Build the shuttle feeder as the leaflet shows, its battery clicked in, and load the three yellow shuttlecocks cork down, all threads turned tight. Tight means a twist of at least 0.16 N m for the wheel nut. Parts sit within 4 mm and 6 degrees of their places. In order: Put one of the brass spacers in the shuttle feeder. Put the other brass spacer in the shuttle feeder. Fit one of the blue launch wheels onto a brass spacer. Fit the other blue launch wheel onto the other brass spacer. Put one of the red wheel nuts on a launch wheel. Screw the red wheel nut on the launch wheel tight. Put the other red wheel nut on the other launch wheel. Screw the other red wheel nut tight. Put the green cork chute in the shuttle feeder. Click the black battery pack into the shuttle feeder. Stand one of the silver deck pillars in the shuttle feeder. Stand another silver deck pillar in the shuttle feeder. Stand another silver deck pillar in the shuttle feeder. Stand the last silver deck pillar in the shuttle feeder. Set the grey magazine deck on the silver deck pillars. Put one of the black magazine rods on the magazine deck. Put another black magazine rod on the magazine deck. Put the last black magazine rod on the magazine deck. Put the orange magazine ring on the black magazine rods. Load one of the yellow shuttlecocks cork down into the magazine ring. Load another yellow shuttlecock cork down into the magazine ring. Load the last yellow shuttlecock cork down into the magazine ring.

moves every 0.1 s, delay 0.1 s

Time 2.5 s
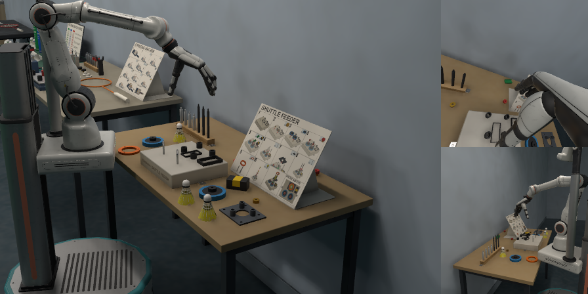C520 R472639796500600500599500515136t521485675i530648677m506649678r482650673l460647646e338562778

hold
B497499505
B491495517
R499499499 B482489533
B474484548
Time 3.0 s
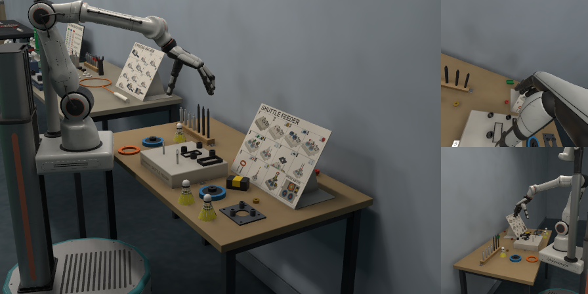C520 R468640800499600500598501520136t521485675i530648677m506649678r482650673l460647646e335562775

B469481559
B465479566
B464478569
B465478567
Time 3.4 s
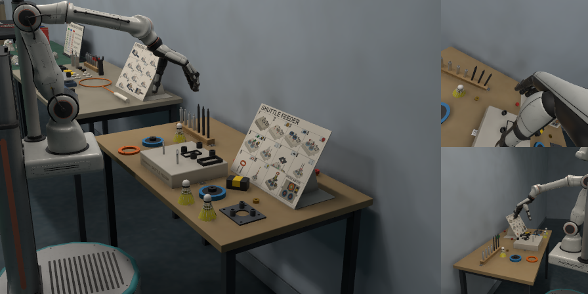C520 R449639811500600500592500538136t521485675i530648677m506649678r482650673l460647646e323562762

B469480560
B474484549
B482489535
B491495519
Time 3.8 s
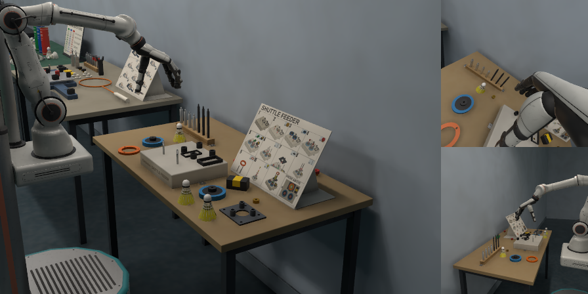C520 R433639816500600500586500551136t521484675i530648677m506649678r482650673l460647646e316562751

hold
hold
hold
hold
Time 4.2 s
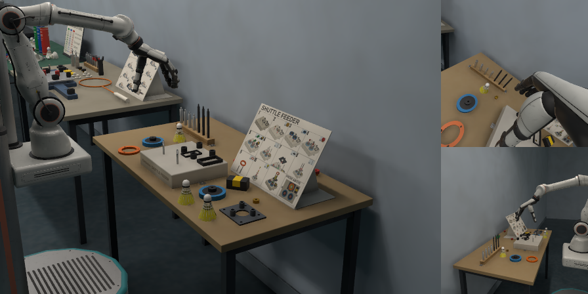C520 R432639817500600500585500553136t521484675i530648677m506649678r482650673l460647646e315562749

hold
Ri499500500m500497500
Ri497500500m500473498r500485502l500497502
Ri494500500m501438479r501441491l502469509
Ri493500499m502424446r502416458l509424494
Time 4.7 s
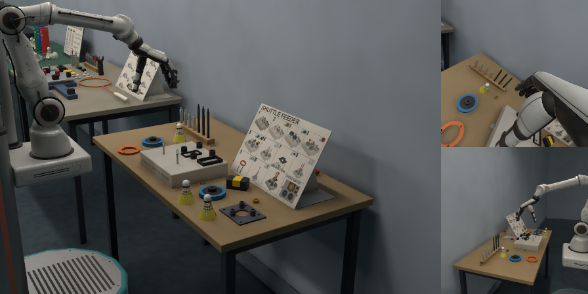C520 R432639817500600500585500553134t521485675i528648677m506631677r482640674l460644647e315562749

Rm503445439r503430425l510414454
Rm502477457r502469435l506446436
Rm501495484l501487452
Rm500499491r501500492l500501479
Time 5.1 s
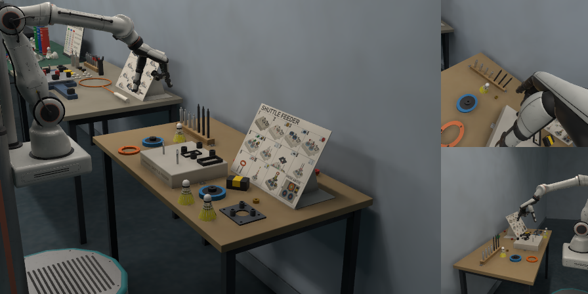C520 R432639817500600500585500552097t521484675i522643678m509562613r485557599l469553598e315562749

Ri500501500m500500494r501500497l501501492
R501499500500499500500t500506501i500496500l501500495
R503497502t500511501i500490500
R509500506500497500500t500513501i500488500
